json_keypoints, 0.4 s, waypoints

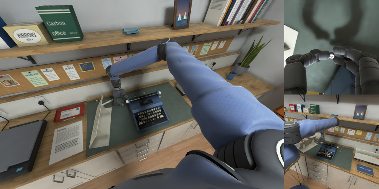R 793 -61 53, -15 -3 -99, 26 -97 -1, 7, tips 0 -15 158, 15 12 159, -15 15 160. Base. Head -20 45. Camera 135 -32 820, 66 -24 -71, -34 -94 0
{"arm": {"points": [811.5, -56.9, 171.5, 789.9, -48.2, 53.0, 796.8, -73.8, 52.8], "thumb": [0.0, -15.1, 158.3], "index": [15.2, 12.3, 159.1], "middle": [-15.2, 15.5, 160.1]}, "base": [0.0, 0.0, 0.000], "head": [-0.348, 0.785]}

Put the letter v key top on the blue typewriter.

{"arm": {"points": [812.0, -56.5, 180.0, 790.6, -49.6, 61.6, 796.4, -71.7, 61.5], "thumb": [0.0, -13.0, 157.3], "index": [15.2, 12.0, 159.1], "middle": [-15.2, 12.9, 158.6]}, "head": [-0.347, 0.784]}
